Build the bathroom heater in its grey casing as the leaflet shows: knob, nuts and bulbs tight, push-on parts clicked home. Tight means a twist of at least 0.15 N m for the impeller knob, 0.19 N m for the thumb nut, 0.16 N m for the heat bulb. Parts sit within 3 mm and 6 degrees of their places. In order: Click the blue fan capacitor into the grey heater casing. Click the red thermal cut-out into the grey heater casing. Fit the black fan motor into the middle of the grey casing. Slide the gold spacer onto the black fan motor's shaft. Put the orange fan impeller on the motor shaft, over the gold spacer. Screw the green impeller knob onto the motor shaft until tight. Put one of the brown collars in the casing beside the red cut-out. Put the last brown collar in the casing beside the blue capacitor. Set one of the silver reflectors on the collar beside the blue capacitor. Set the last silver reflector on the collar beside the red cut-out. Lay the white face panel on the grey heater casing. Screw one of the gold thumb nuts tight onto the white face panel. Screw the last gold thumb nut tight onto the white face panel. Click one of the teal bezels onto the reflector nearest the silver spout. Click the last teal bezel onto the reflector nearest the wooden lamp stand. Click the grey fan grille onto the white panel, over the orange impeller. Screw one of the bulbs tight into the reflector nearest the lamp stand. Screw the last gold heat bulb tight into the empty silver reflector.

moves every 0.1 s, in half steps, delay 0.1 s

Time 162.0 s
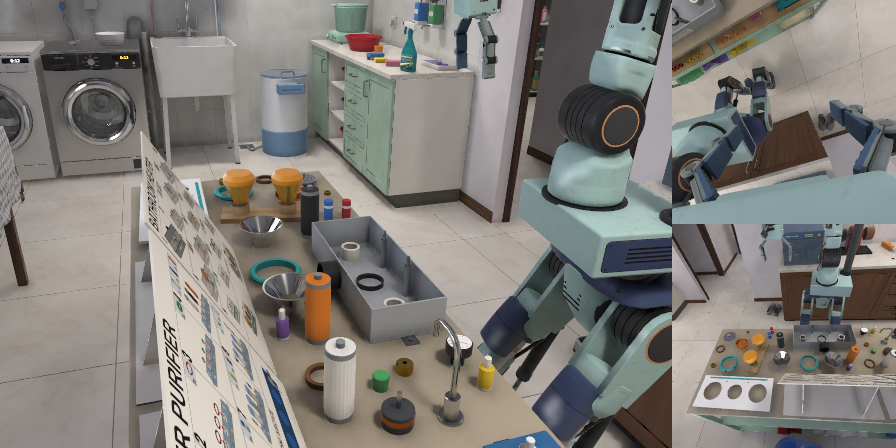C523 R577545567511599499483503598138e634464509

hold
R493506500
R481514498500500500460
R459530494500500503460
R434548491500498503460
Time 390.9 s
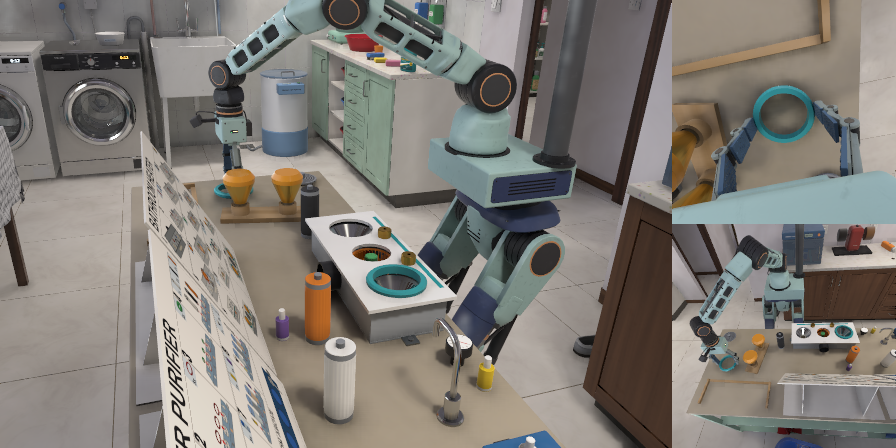C523 R439621593500600500465500594099e507507560

R501398498
R505394494e532456491
R516402482e538454483
R532412461e550446477
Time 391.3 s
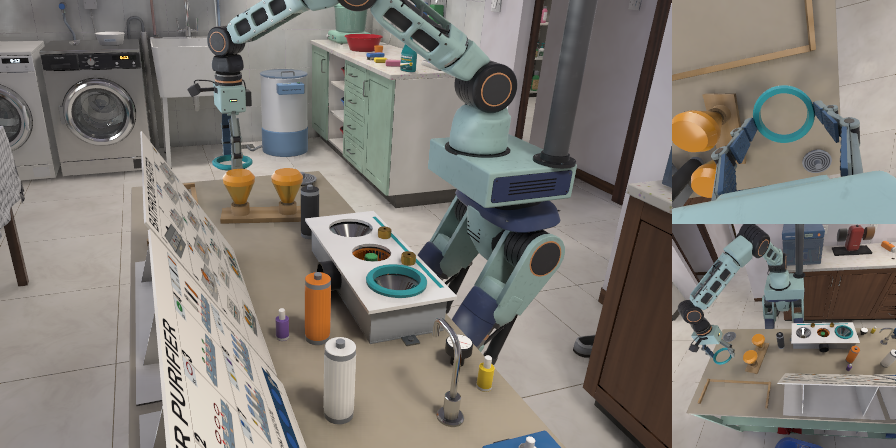C523 R439601592500600500465500594099e514498559

R553434440e564442465
R568464419
R578486406
R583498400
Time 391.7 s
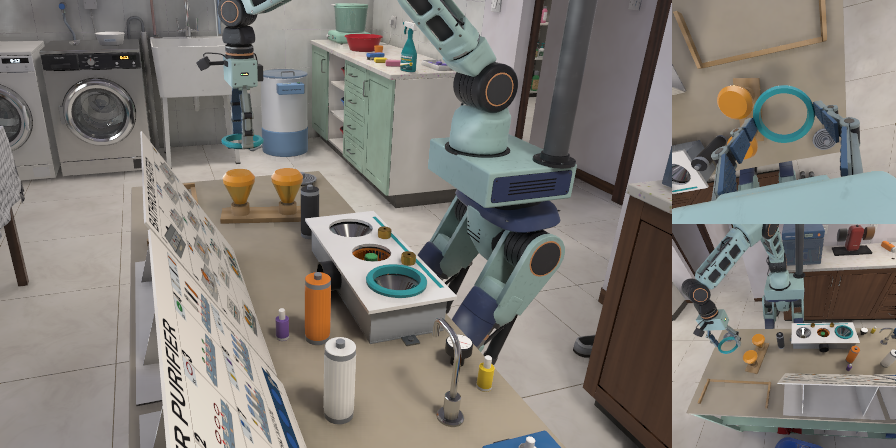C523 R450586580499600500465500594099e527485552

R583500402
R583500402
R584500401498500499500e574468481
R581500401
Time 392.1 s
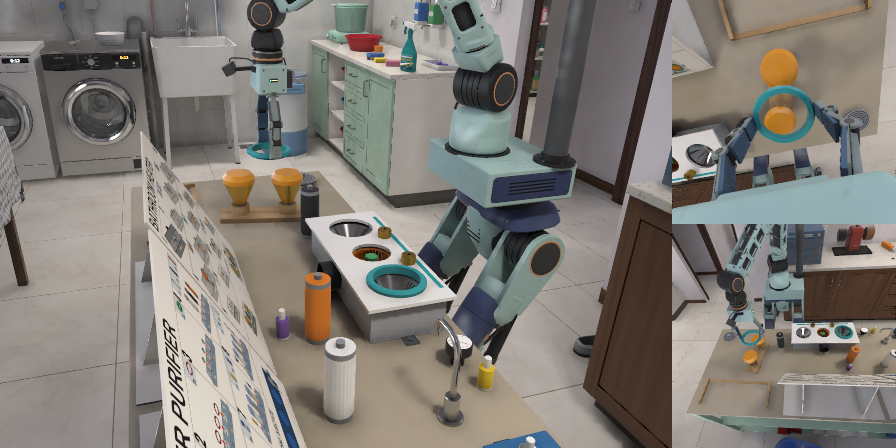C523 R468586558500600501465499594099e546475546

R583500400
R585500399
R583500402
R580500403
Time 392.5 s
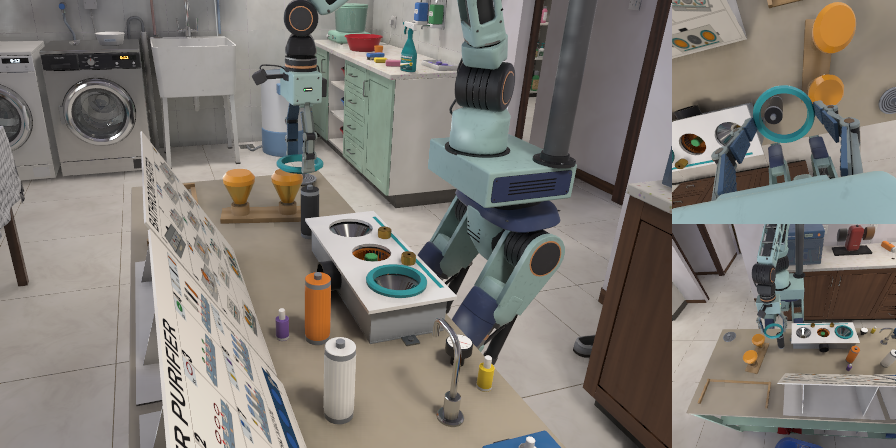C523 R487586536499600501465499594099e561469545

R577502408
R566504422498500499500
R555514434e521500488
R545530446e512506474
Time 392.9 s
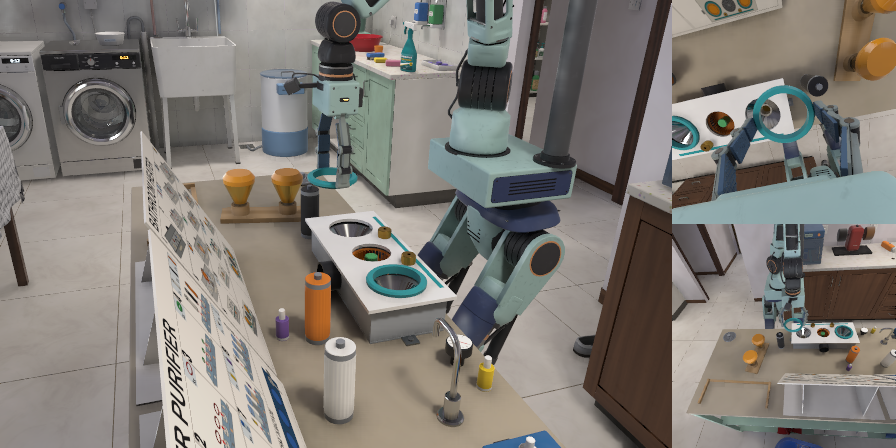C523 R504586517499600501465499594099e570466546

R533546460e501512466
R520556477498500499500e490516463
R510550490
R502536497
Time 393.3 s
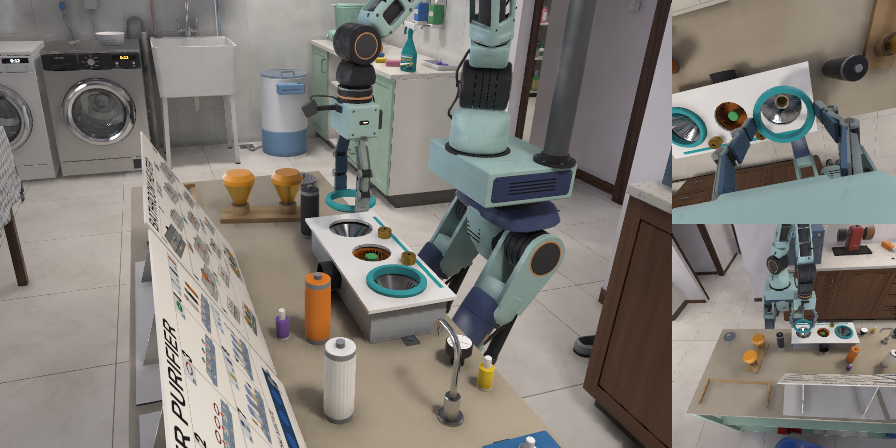C523 R512596508500600501465499594099e571469538

R500518500
hold
R500500500
hold
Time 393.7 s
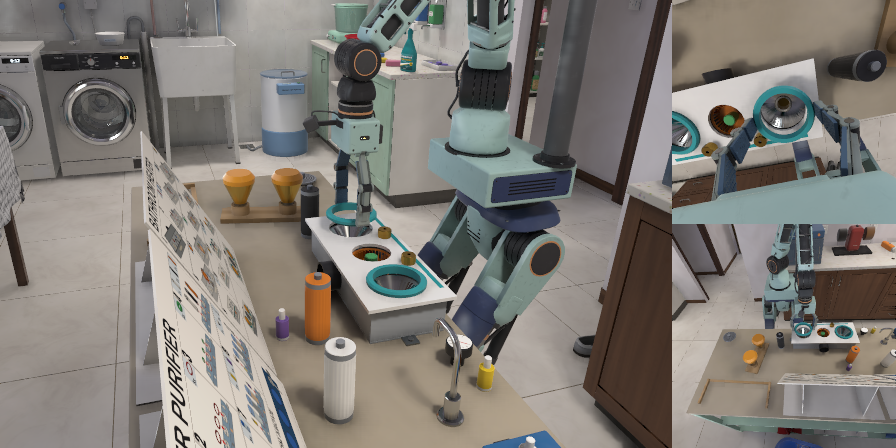C523 R512601508500600500465500594099e570470535

hold
R500512497
R500522497
R500524497
R501520498
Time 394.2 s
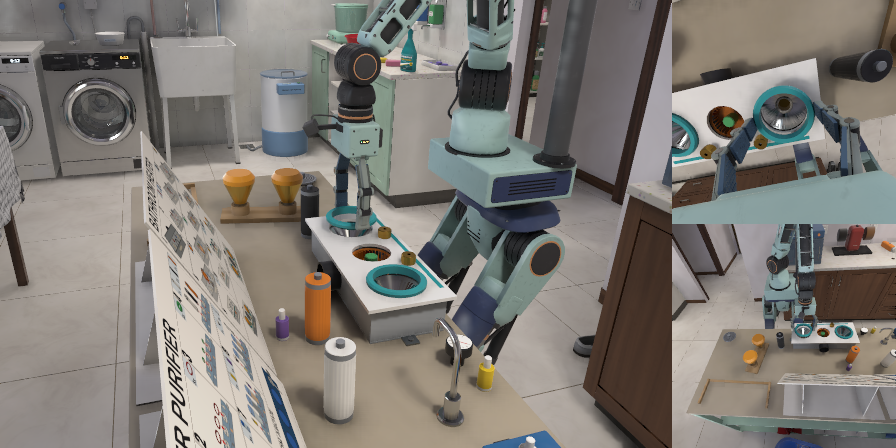C523 R512603507500600500465500594099e568471534

R500516500
R500512500
R500508500
hold
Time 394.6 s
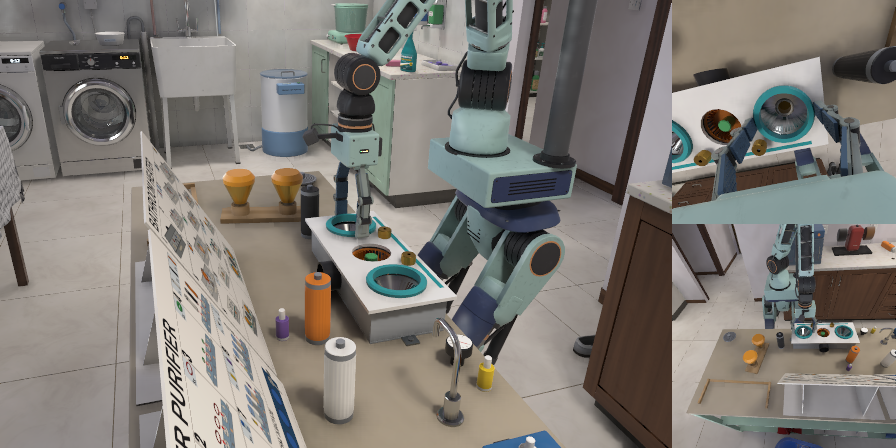C523 R512607507500600500465500594099e567473531

hold
R500502500500500500510
R500502500500500500508
hold
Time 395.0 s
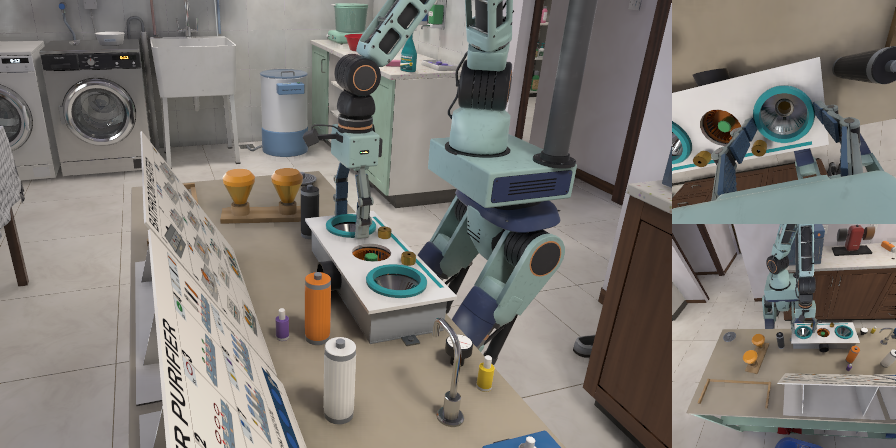C523 R512607507500600501465499594101e567473531

hold
R500494500
R500486500
R500480500
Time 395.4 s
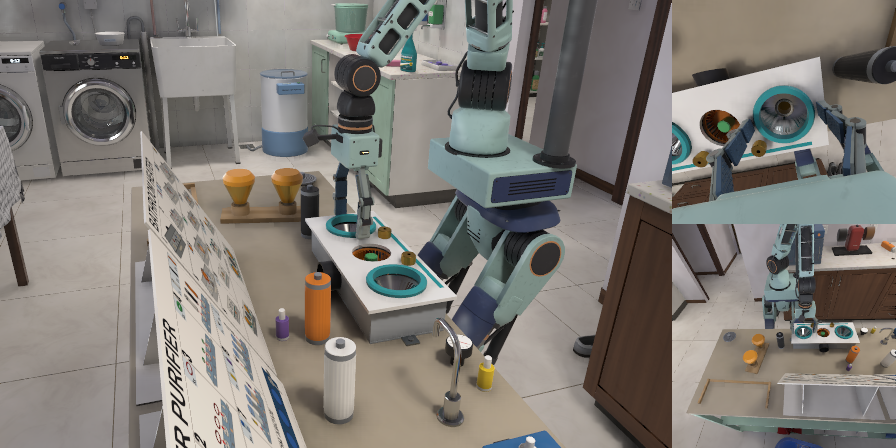C523 R512607507500600501465500594107e567473531

R500482500
R500488500
hold
hold
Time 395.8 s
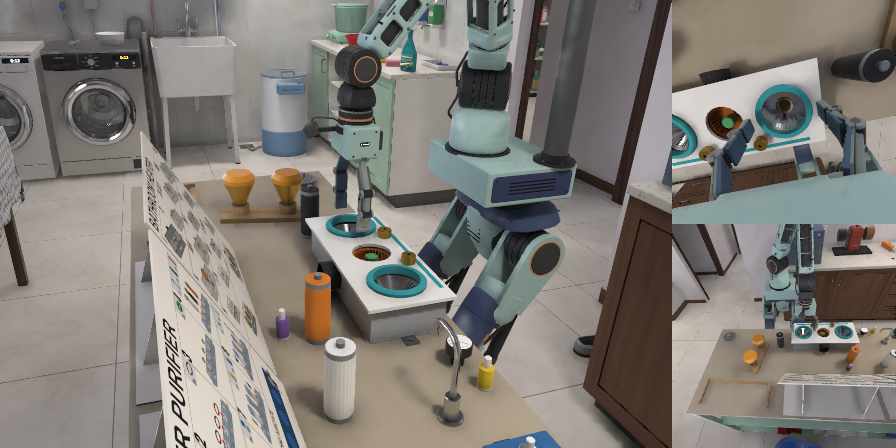C523 R512603507500600500465500594107e568471534

R500500500500500500471
hold
hold
hold
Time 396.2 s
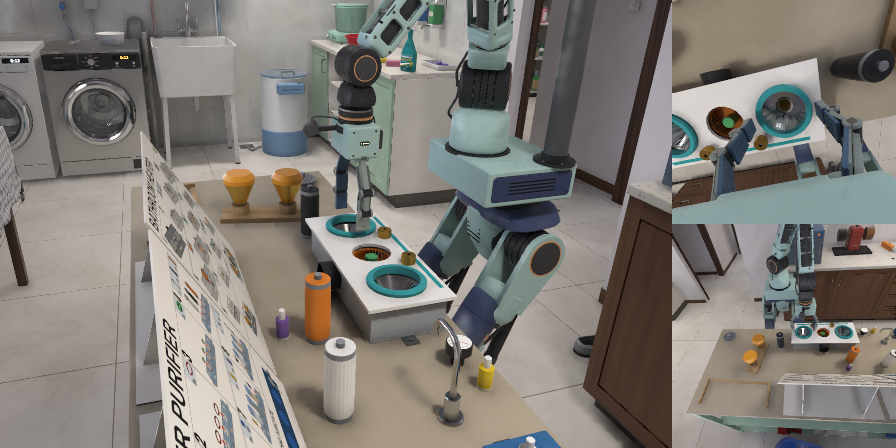C523 R512603507500600500465500594097e569471534

hold
hold
R500502500
R500508500
R500514500
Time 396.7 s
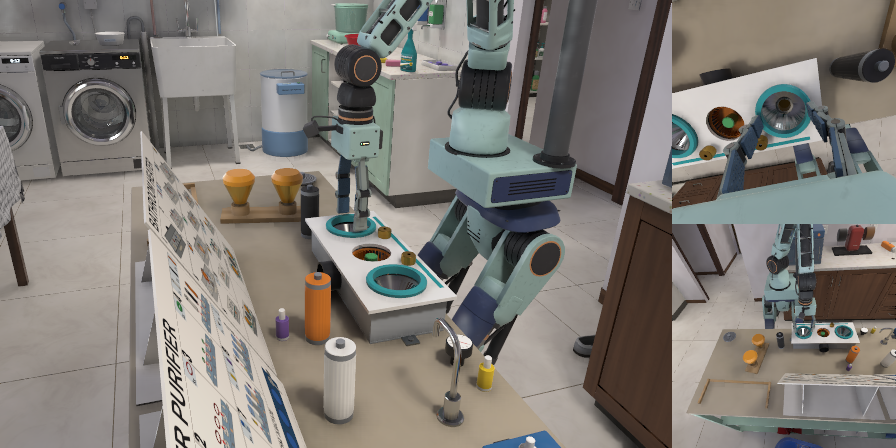C523 R512603507500600500465500594078e568471534

R500518500
R499522502
R500526500
R500528500
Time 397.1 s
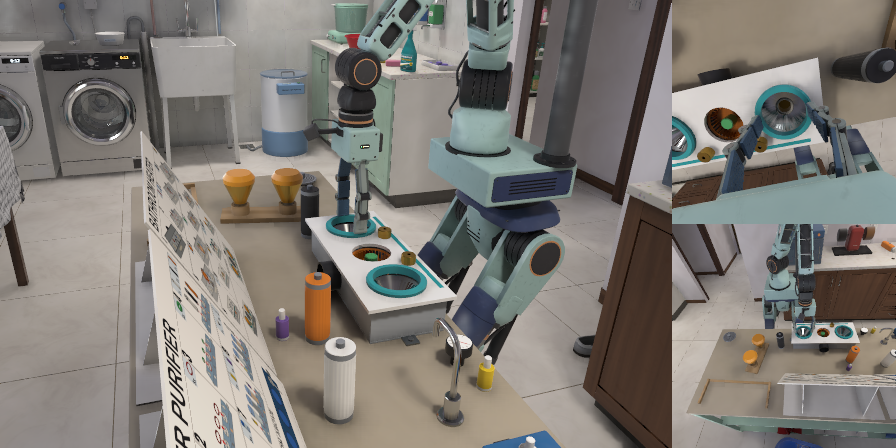C523 R512605507500600500465500594079e567472533

R500528500
R500526500501500498506
R500516500
R500502500500500500500
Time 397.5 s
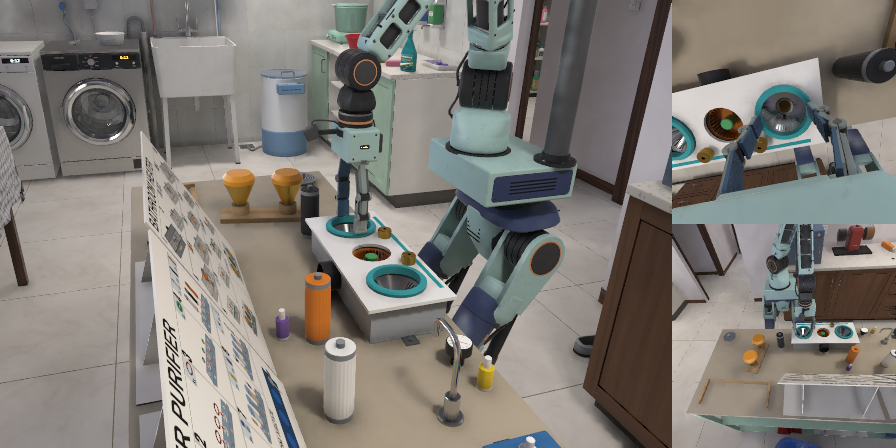C523 R512605507500600500465500594082e567472532

R500488500
R500482500
R500486500
hold
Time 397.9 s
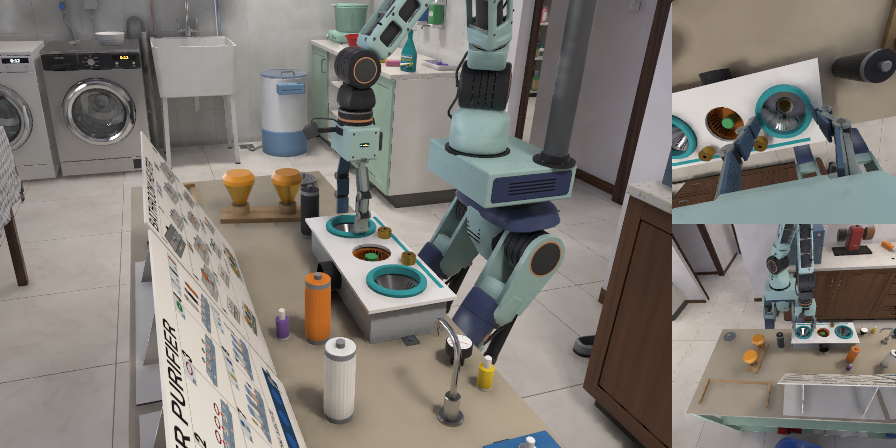C523 R512603507500600500465500594087e568471534

hold
R499484502
R498464506
R494446528
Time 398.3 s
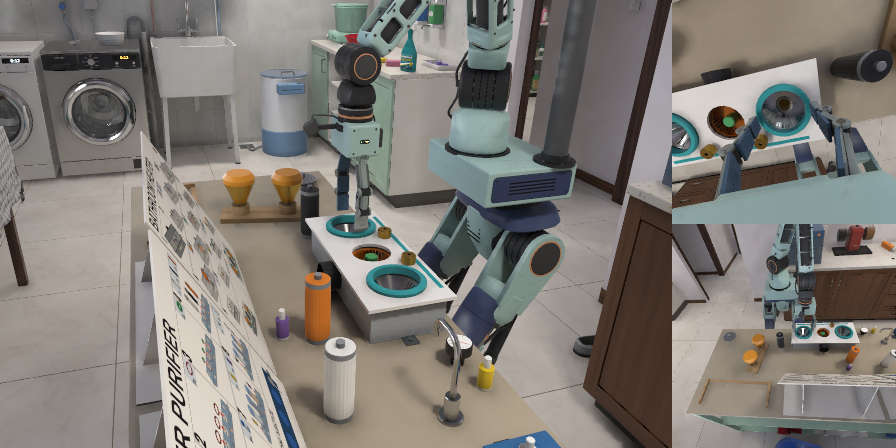C523 R512601507500600500465500594087e569471535

R486440555500500500460
R478458586501500498460
R470484610501500498460e499488542
R466498619500500500460
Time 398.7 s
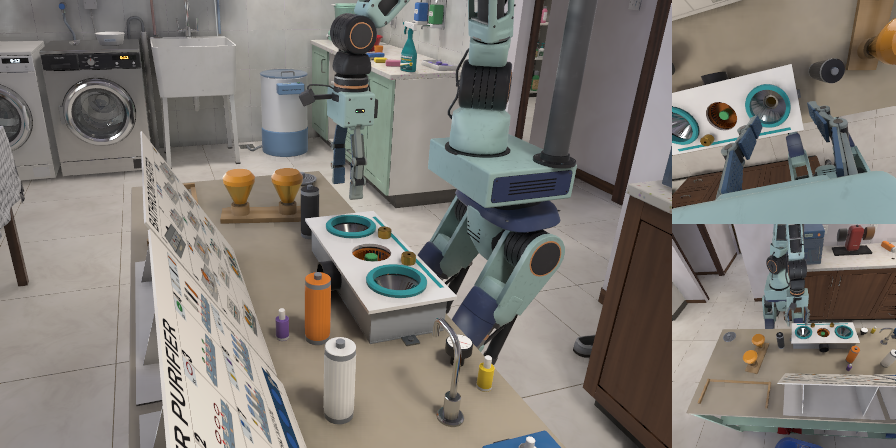C523 R509590519500600500465500594077e571466548

R467500625502500501470
R465500626503500500500
R465500626
R467502625
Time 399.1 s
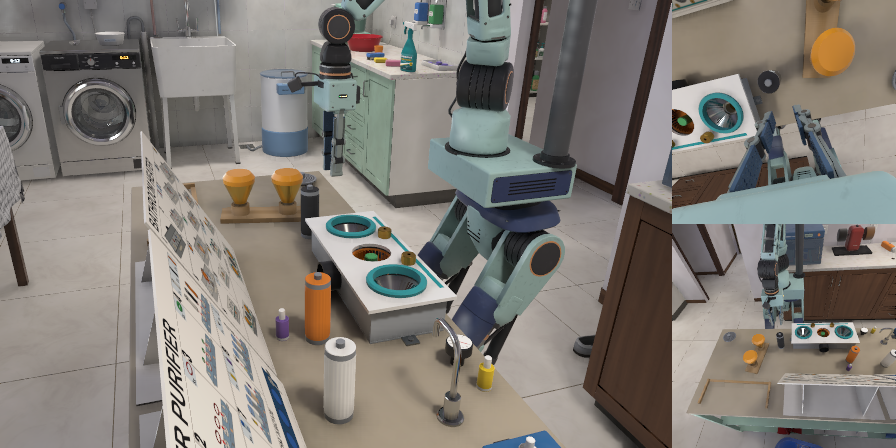C523 R501590546500600499465501594034e569464555

R467502628
R465500626
R466500622e448516499
R468500623e442520501
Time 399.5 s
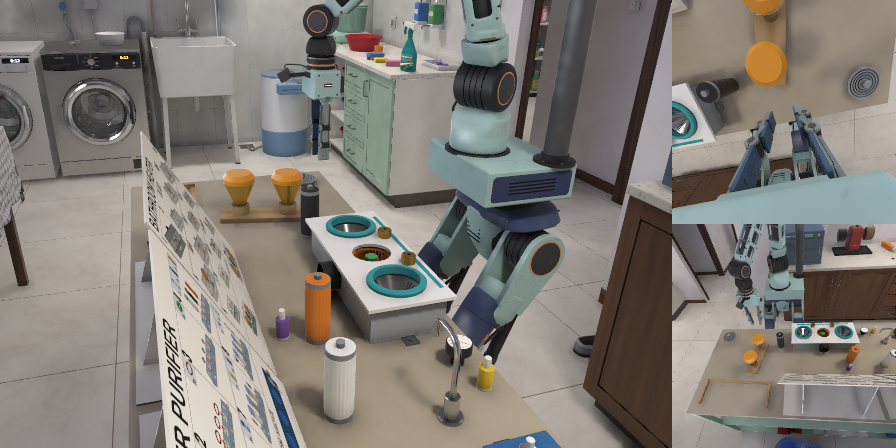C523 R494590573501600499465501594034e561466557

R468502623
R469504619
R473508607503498500500
R475518594
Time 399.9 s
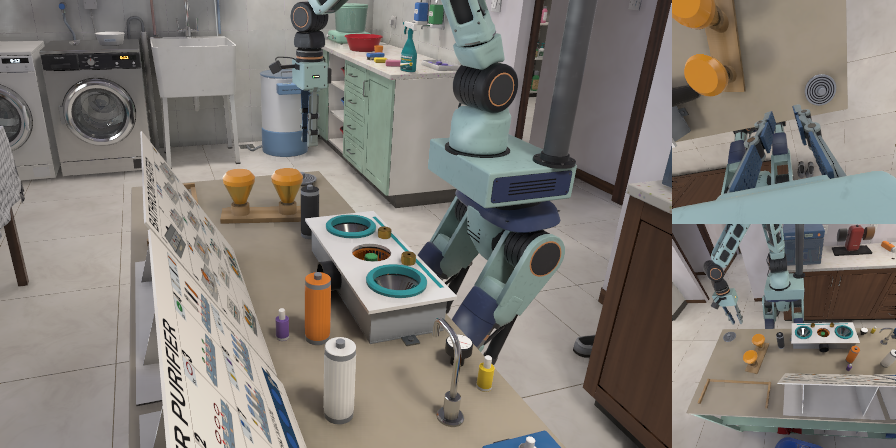C523 R486590600501600499465502594034e546471560

R478534579
R483554560
R488568543
R492572527e452536514
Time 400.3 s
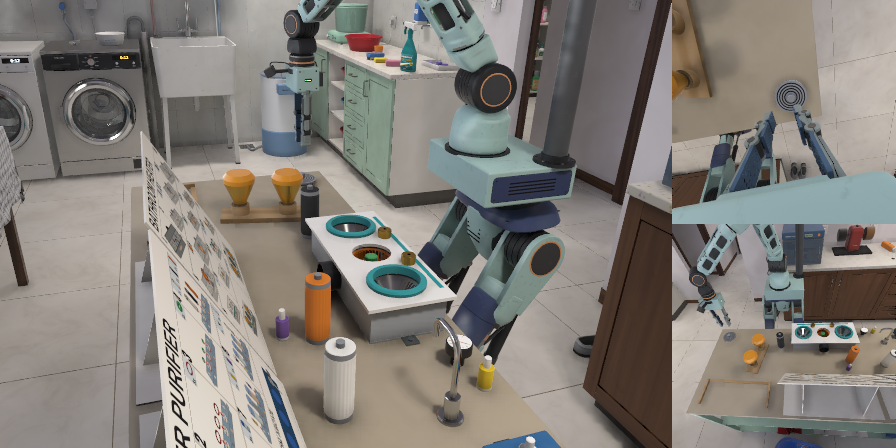C523 R481598617501600499464501593034e533478567

R496564512
R499546502
R500528500
R501512498
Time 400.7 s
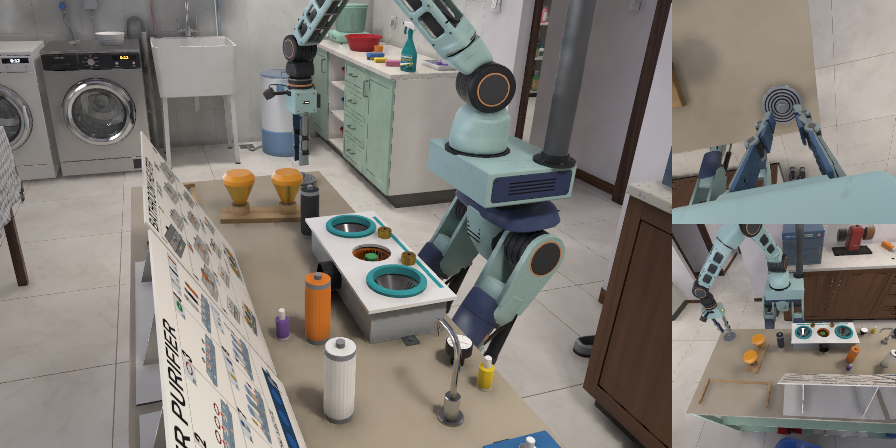C523 R480611621501600499464501593034e524485570

hold
hold
R500500500
R500502500
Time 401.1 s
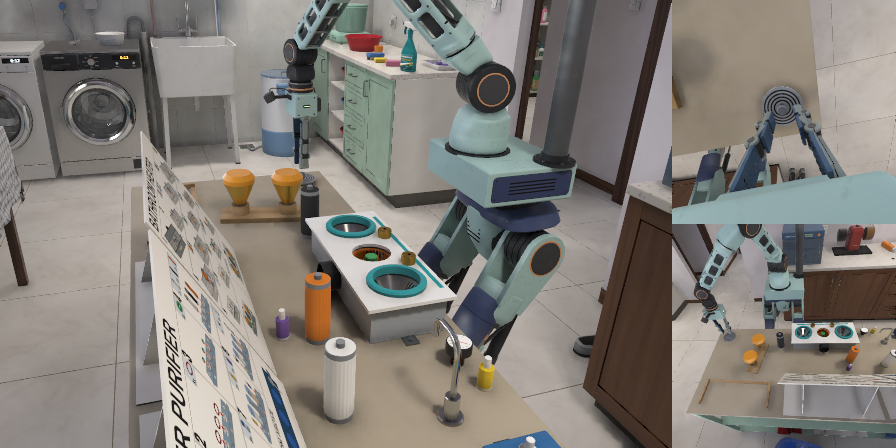C523 R480613621500600500464500593034e524486571

R500510497
R501520496
R501528496
R500532497
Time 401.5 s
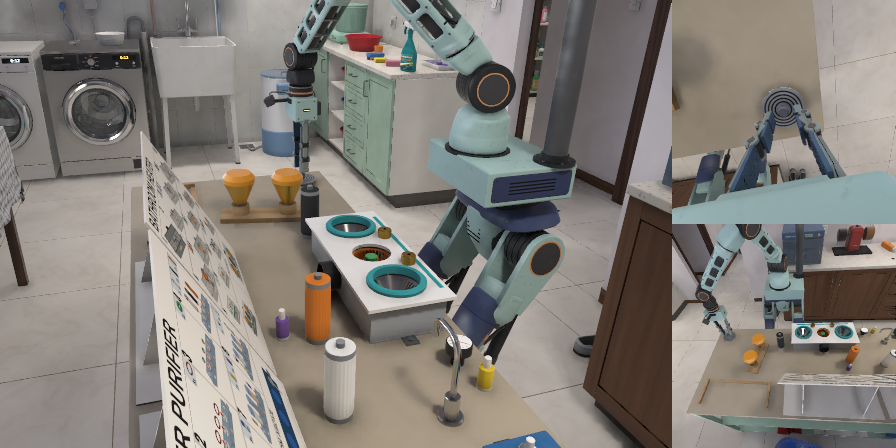C523 R480616620501600500464500593034e523487571

R498526499
R500516500
R500506503
hold
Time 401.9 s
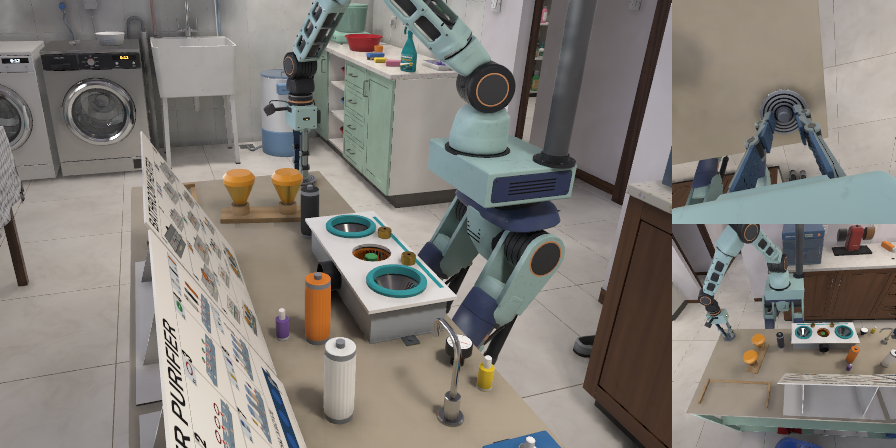C523 R480621620501600500464500593034e520489572

hold
hold
R500500497500500500475
hold
R500500500
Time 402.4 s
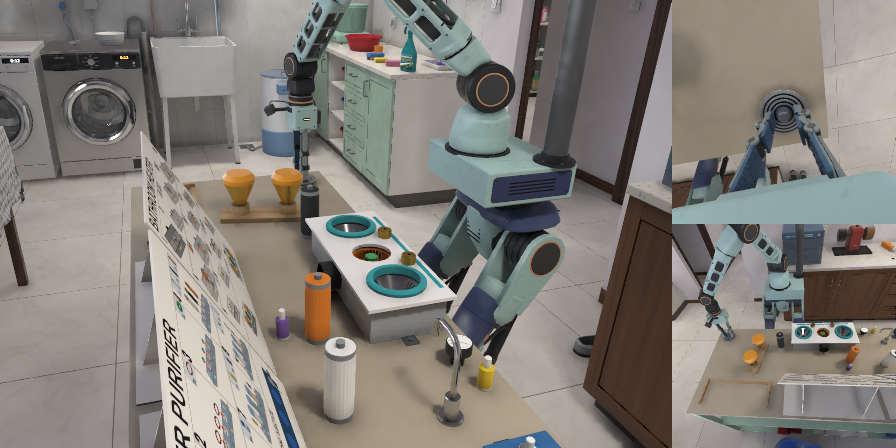C523 R480621620500600500464500593029e520489572

hold
hold
hold
R500492500
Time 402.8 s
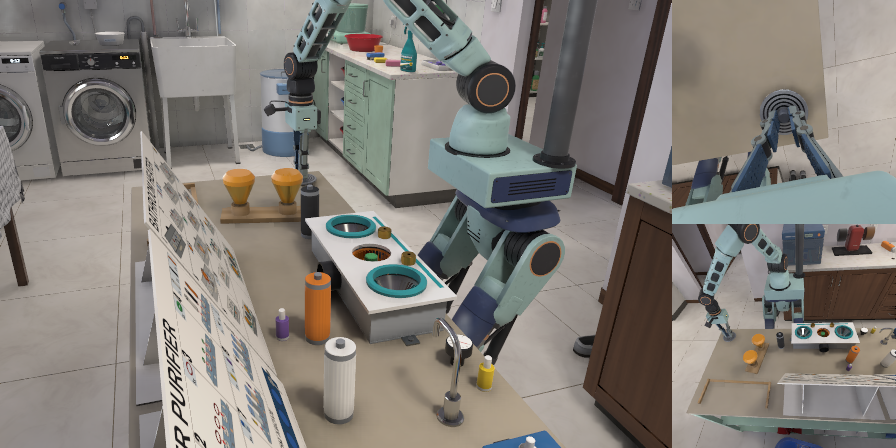C523 R480621620500600500464500593018e520489572

R500474500
R501446498
R502418497e541462478
R505400486e553456472
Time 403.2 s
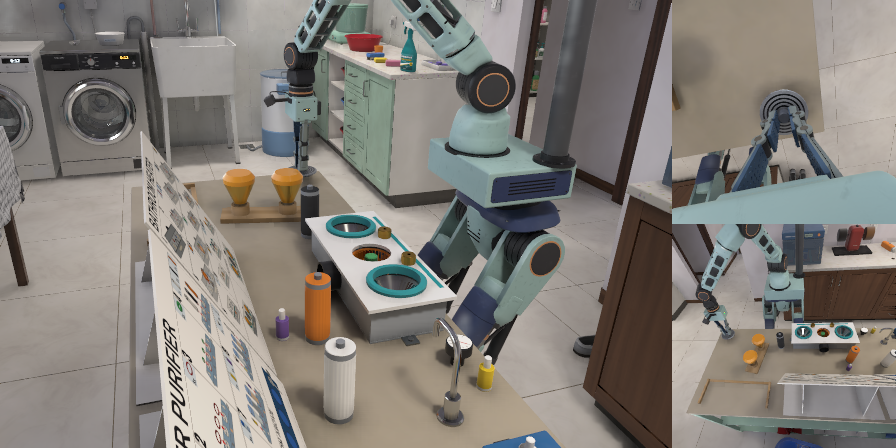C523 R481610620500600500464500593018e526484570

R508398473e562452471
R512408454e568454469
R518420433e577454468
R525440414e582460471
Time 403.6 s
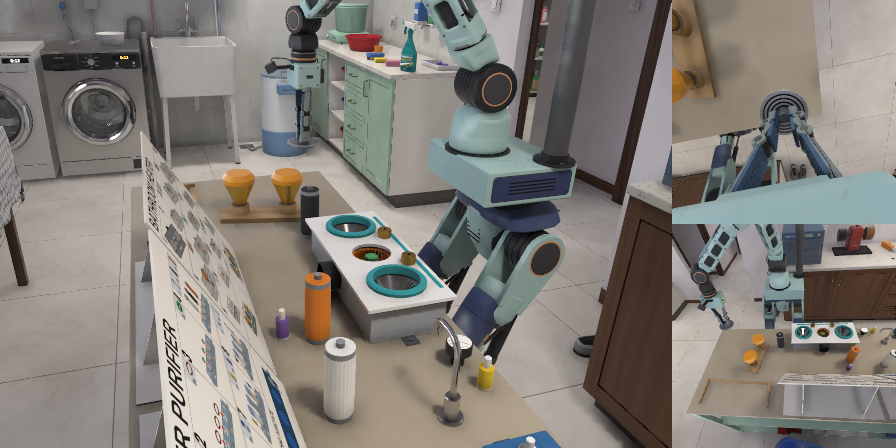C523 R483591612500600500464500593018e537475565

R528458399500498500500e582464477
R532478387
R533492380
R535500374
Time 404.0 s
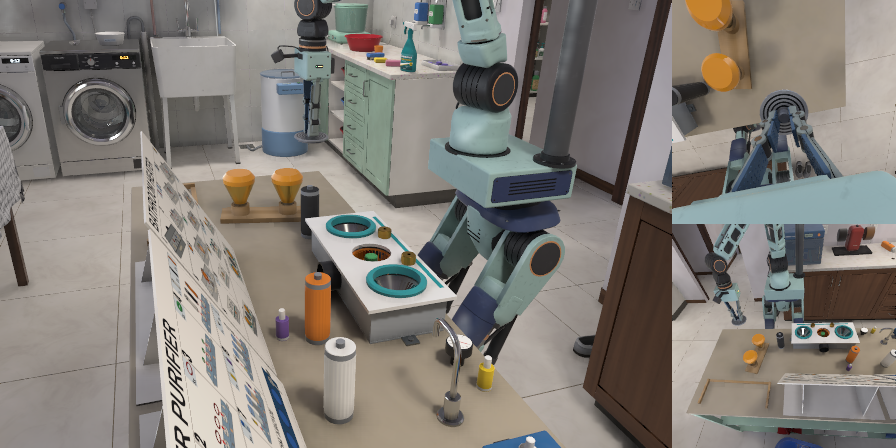C523 R489583590499600501463499593018e556467560

R535500374497498498500
R534500371
R536500372
R536500372
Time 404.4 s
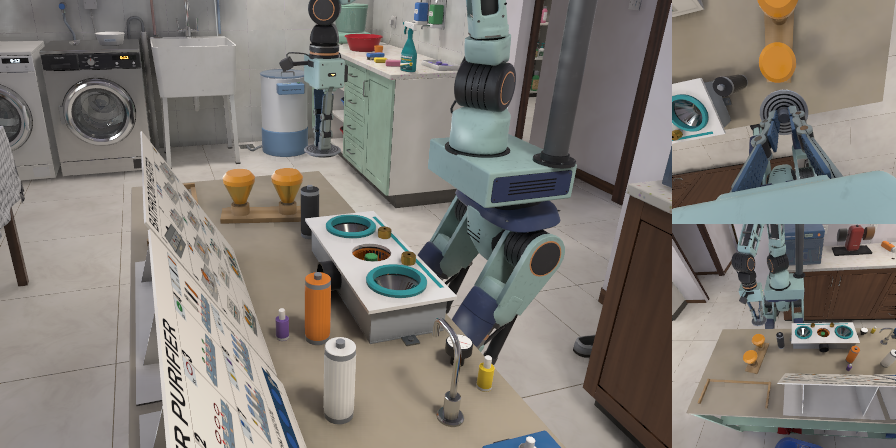C523 R497583562500600501462499593018e569463561

R536500372497498500500
R536500372
R535500374
R535500374
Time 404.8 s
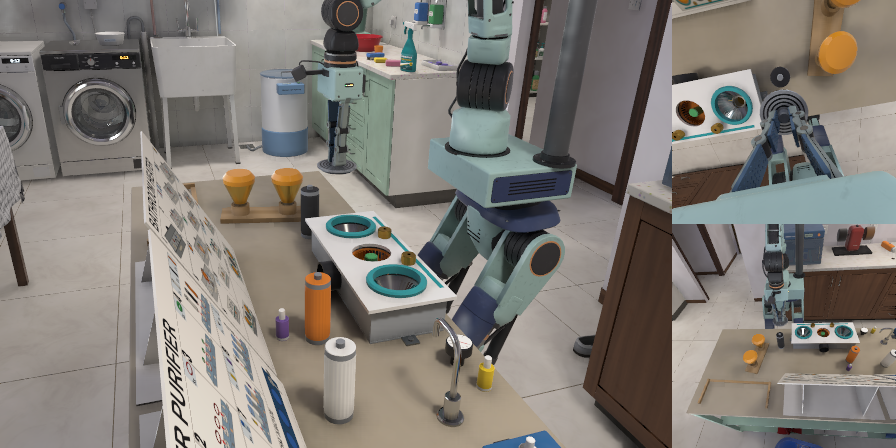C523 R506583534500600501461499592018e573463560

R533500375e504508451
R535500376497498498500e505512444
R535500376e506514442
R529502387
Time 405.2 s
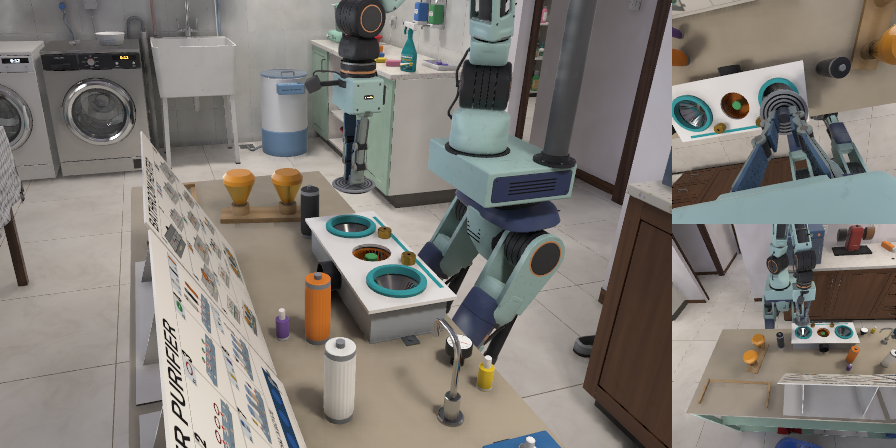C523 R514583507500600501461499592018e574465549

R526504402
R523514420497498500500
R519530434
R513544450
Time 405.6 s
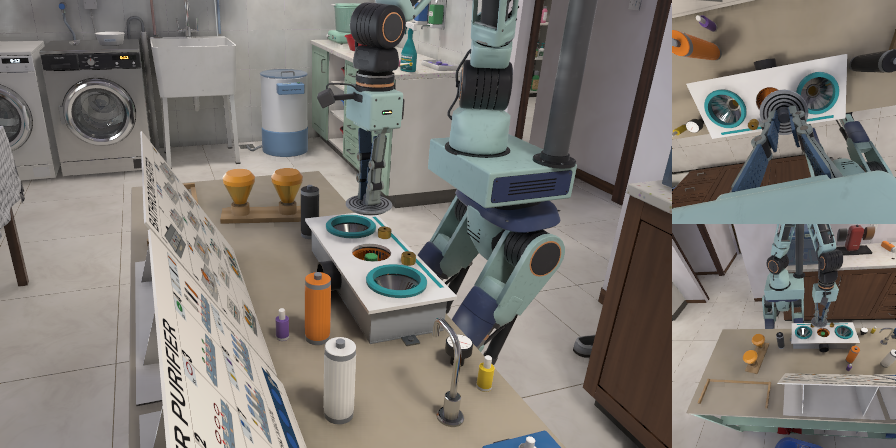C523 R520587485500600501460500592018e575470535

R506556469
R502552487
R501536496
R500518500
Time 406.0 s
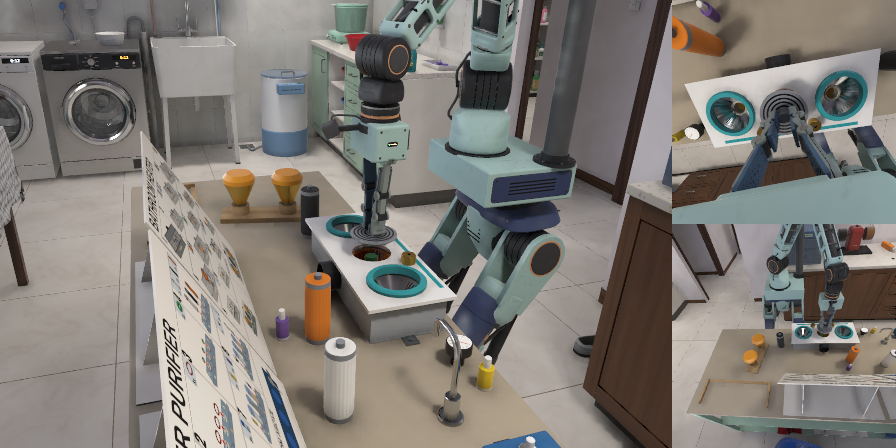C523 R521597481500600500460500592018e573473528

R499506502
hold
hold
R499510502
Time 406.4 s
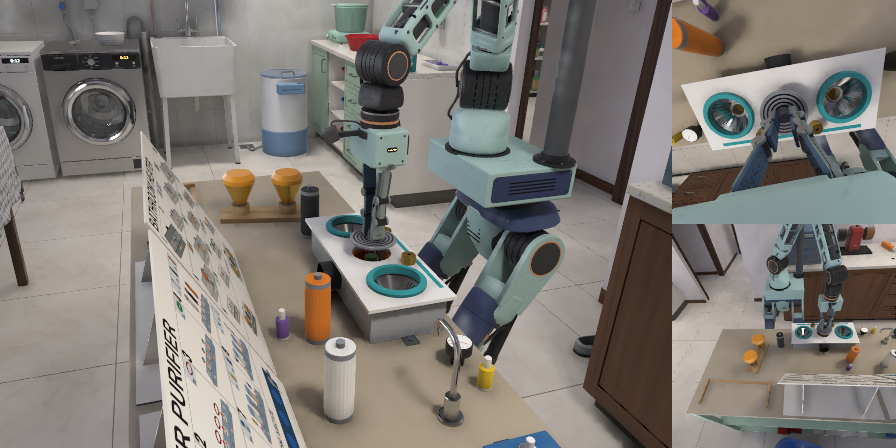C523 R521598481500600500460500592018e572474527

R497522500
R497524500
R500518500
R500516500
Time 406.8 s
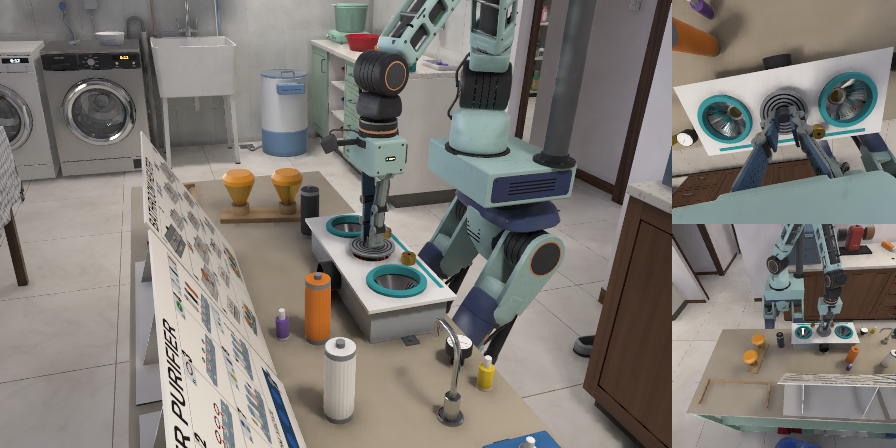C523 R521602481500600500460500592018e571475525

R500514500
R500508500
hold
hold
R500510500
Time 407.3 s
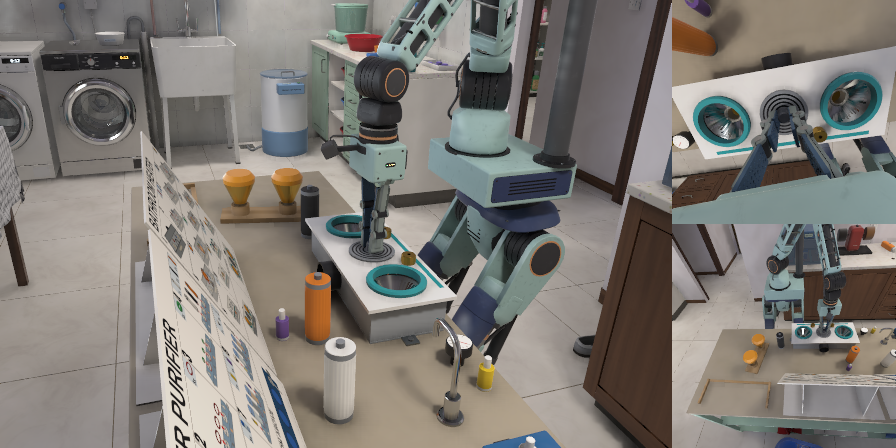C523 R521604481500600500460500592018e571476524

R500518500
R500524500
R500528500
hold
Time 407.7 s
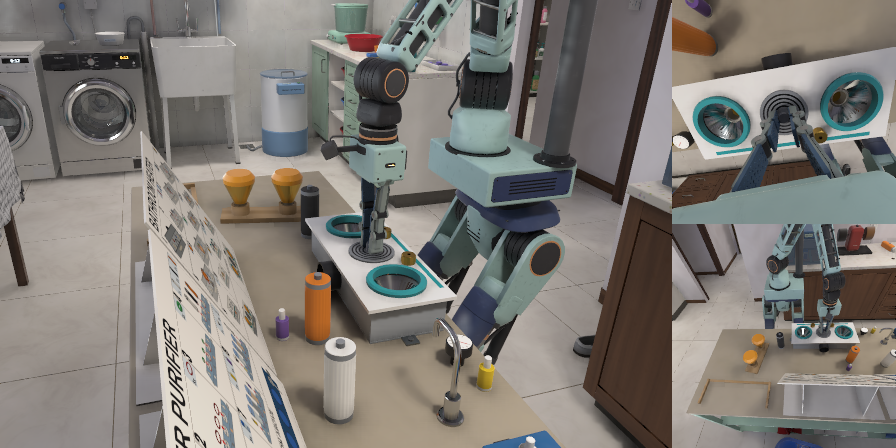C523 R521605481500600499460501592019e570477523

hold
hold
hold
R500510500
R500498500
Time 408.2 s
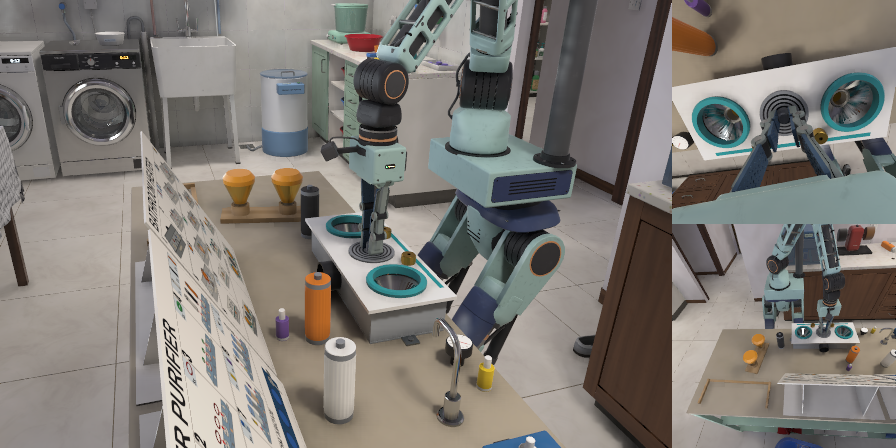C523 R520605481500600499460501592018e570477523

R502496501
hold
hold
R500496500502500501512
hold
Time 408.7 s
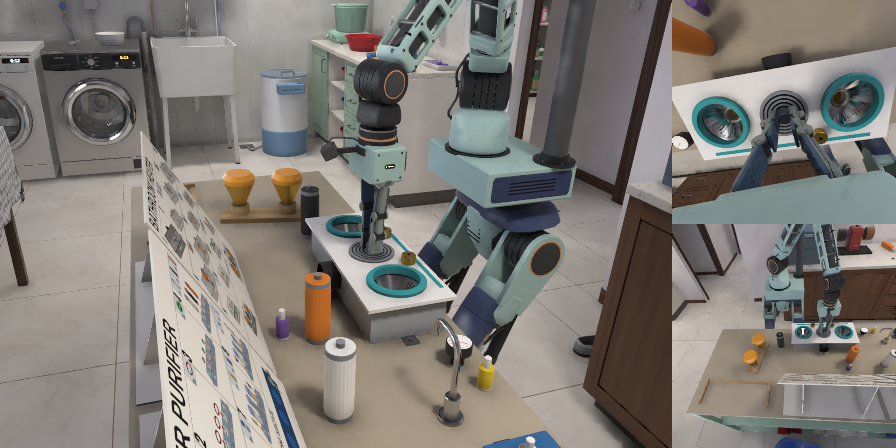C523 R520605481500600500460500592018e570477524

hold
hold
R500500500
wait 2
R500484500
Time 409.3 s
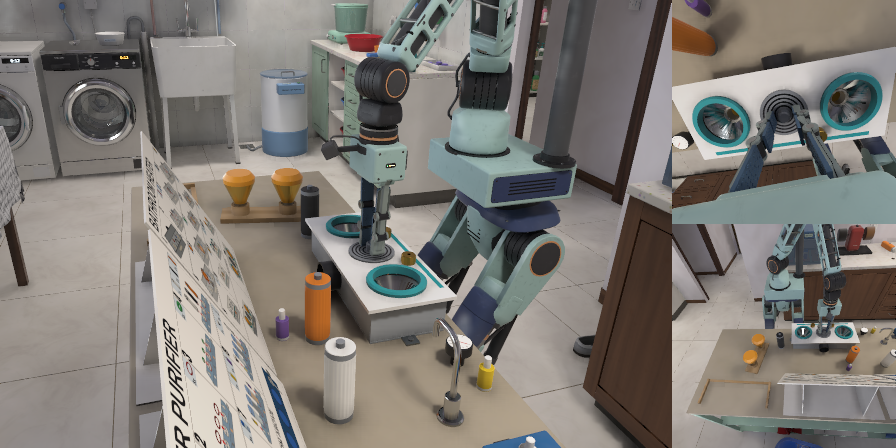C523 R521605481500600500460500592031e571476524

R499462504
R492436517500494500500
R482422534500486500540e512472551
R467434560501478498540
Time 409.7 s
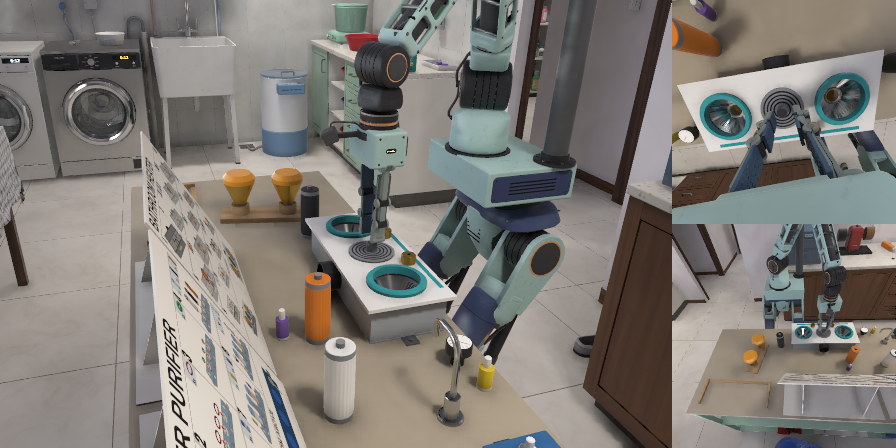C523 R519594483500600500457500590031e573471532

R454458585501472498540
R442482604501470498540
R438494613500468500538
R438500613502468501500
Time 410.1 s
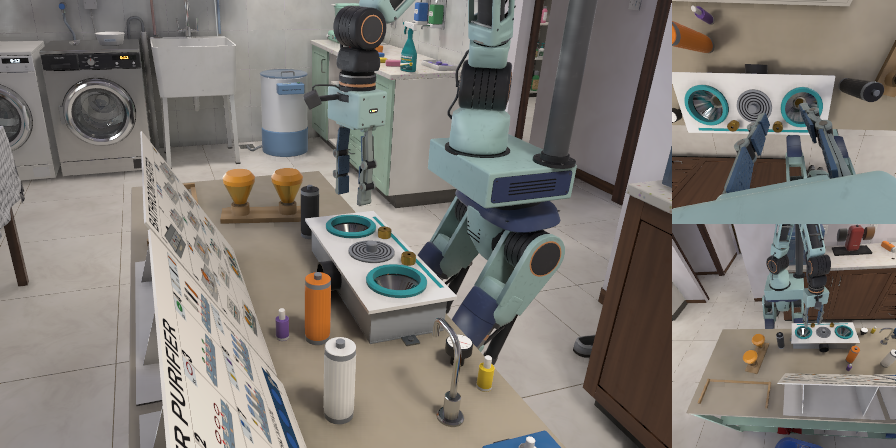C523 R510586500500600500441501581063e571468541

R437500615502466501500
R438500613503466500500
R438502613503468500500
R438502613502468501500e467506510
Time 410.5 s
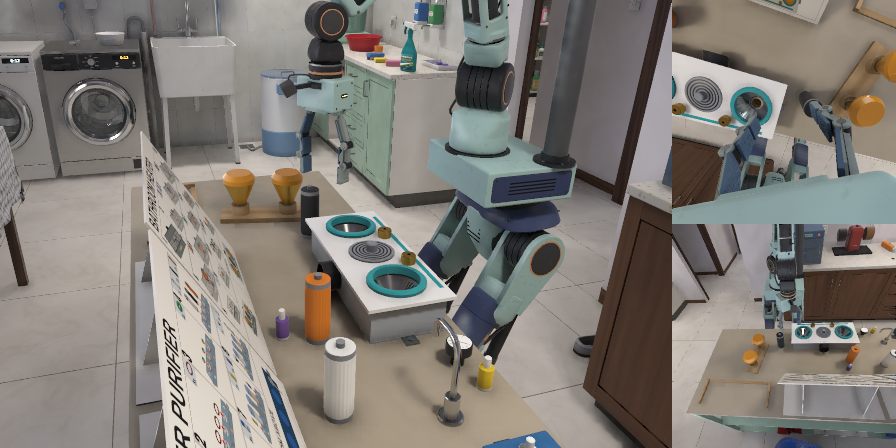C523 R496586524501600499422501563087e565467549

R439500612503468502500
R443500607503468502500
R448502596502472501500
R460512577502478501500
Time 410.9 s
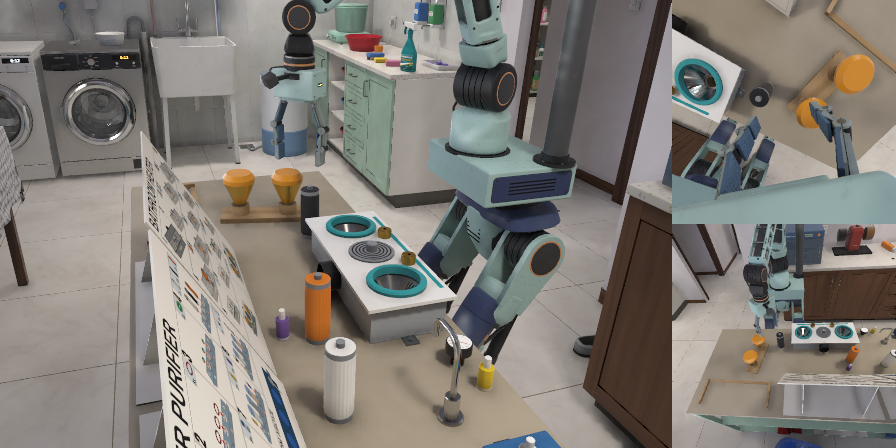C523 R483586548500600499410501543087e556469552

R472524551502484501500
R485526524502490501500
R494522508
R502512501
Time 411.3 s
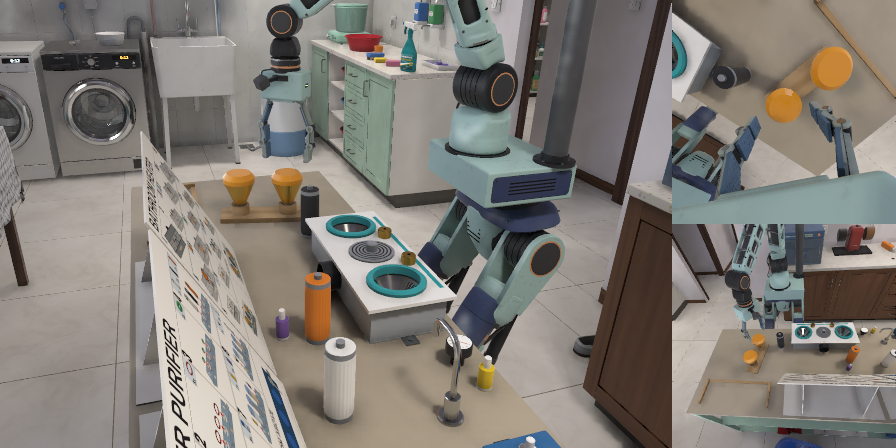C523 R476590561501600499405501530087e548471553

hold
R500500500
hold
R498502499
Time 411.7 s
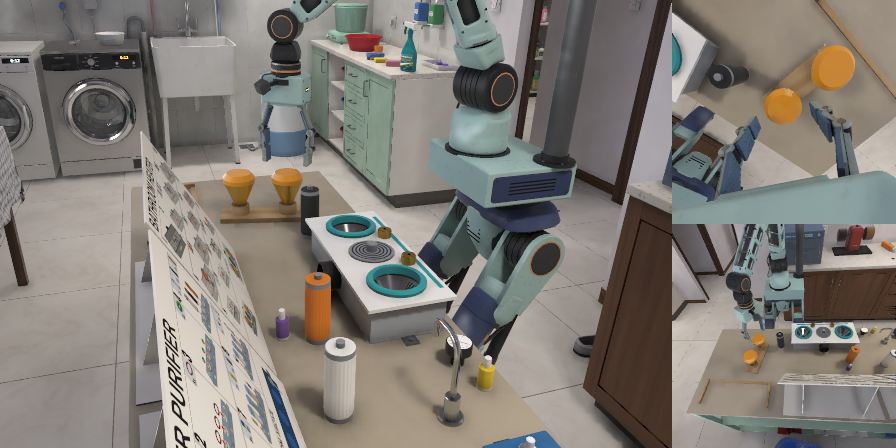C523 R476592561500600500405500530087e548472553

R501512496
R500526493
R500538497
R500544500
